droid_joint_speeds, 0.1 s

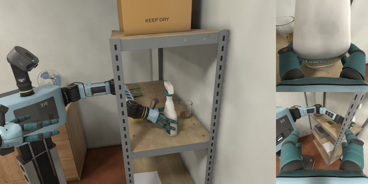R joints 64 37 -23 89 130 -93 45, 446 -111 250, -24 94 -26, 97 26 3, 112, tips 19 -66 131, 19 66 131, -19 66 131, -19 -66 131. L joints 92 56 -96 94 -158 76 -1, 667 417 71, 72 59 -36, 63 -78 0, 96, tips 18 56 131, 19 -56 131, -19 -57 131, -19 57 132. Torso joints 780. Camera 1034 -300 548, -59 72 -37, 79 61 -7

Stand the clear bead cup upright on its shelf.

[0.00, 0.00, 0.00, -0.01, 0.00, -0.01, -0.01, 0.00, 0.000, 0.000, 0.000, 0.000, 0.000, 0.000, 0.000, 0.000, 0.000, 0.000, 0.000, 0.000, -0.02, -0.02, -0.01, -0.03, -0.01, -0.02, 0.02, 0.27, 0.000, 0.095, 0.017, 0.000, -0.150, 0.049, 0.000, -0.138, 0.048, 0.000, 0.141, 0.056, -0.001]
